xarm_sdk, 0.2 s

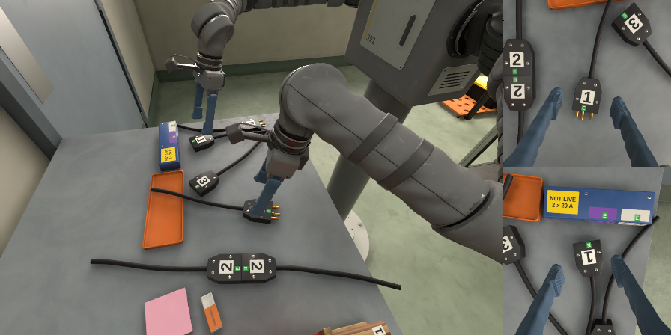R 597 -57 86, 25 6 -97, 22 -98 -1, 73. L 508 242 91, 24 -10 -97, -39 -92 0, 73. Camera 612 532 507, -19 -65 -74, -96 27 1
right.set_servo_cartesian([596.6, -57.1, 86.2, -179.7, -15.0, 12.7])
right.set_gripper_position(497)
left.set_servo_cartesian([508.0, 242.1, 90.9, -179.7, -15.1, -23.1])
left.set_gripper_position(500)

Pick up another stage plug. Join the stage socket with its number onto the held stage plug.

right.set_servo_cartesian([596.5, -57.2, 86.1, -179.6, -14.9, 12.6])
left.set_servo_cartesian([507.3, 239.1, 88.9, -179.9, -15.1, -23.2])
